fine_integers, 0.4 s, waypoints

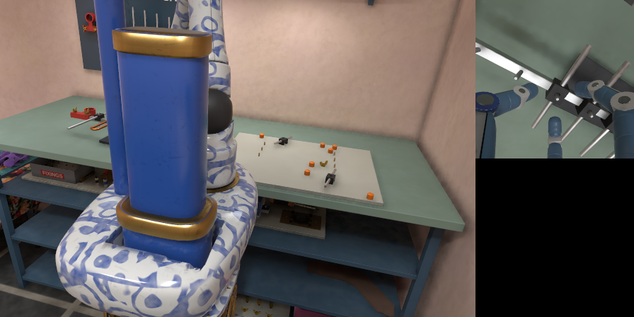R 407 233 111, -2 2 -100, 4 100 2, 51, tips 0 -32 146, 30 18 146, -29 17 147. Base. Camera -657 -236 500, 89 20 -41, 24 -97 6
40733,23298,11114,-692,-31196,-383,5089,0,-3155,14629,3042,1772,14639,-2898,1696,14668,0,0,0

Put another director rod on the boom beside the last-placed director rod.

41607,15178,14544,-817,-31225,-249,6008,0,-3817,14619,3342,1872,14639,-3298,1896,14668,15,-51,1
